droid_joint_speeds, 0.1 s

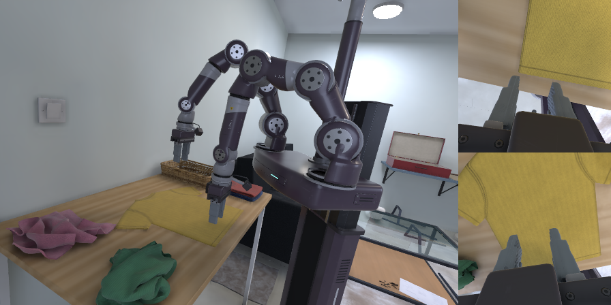R joints 12 23 17 109 -2 29 32, 414 -268 229, 1 -2 -100, -68 -73 1, 40. L joints -42 32 36 105 -1 7 9, 292 -22 96, 0 0 -100, -57 -82 0, 40. Torso joints 782. Base. Camera 475 652 463, -27 -94 -19, -96 25 14

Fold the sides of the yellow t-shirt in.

[0.00, 0.00, 0.00, 0.00, 0.00, 0.00, 0.00, 0.58, -0.01, 0.01, 0.01, -0.01, 0.00, -0.01, 0.01, 0.57, -0.001, 0.000, 0.000, 0.00]
